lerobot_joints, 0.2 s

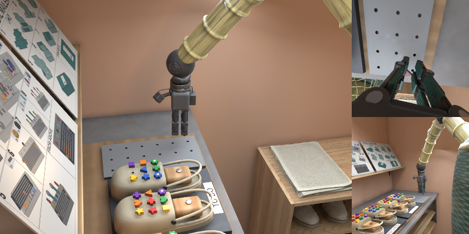R joints 141 16 -19 100 1 -38 -28, 708 -513 87, 1 0 -100, 6 -100 0, 18. Torso joints 606. Camera 657 692 870, 4 -85 -52, -100 -5 0
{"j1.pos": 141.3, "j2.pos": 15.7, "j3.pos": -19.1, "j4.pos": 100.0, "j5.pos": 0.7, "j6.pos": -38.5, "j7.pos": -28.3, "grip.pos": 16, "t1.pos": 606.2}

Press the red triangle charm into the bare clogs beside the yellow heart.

{"j1.pos": 142.5, "j2.pos": 11.7, "j3.pos": -18.1, "j4.pos": 98.9, "j5.pos": 3.3, "j6.pos": -42.1, "j7.pos": -23.5, "grip.pos": 11, "t1.pos": 606.1}
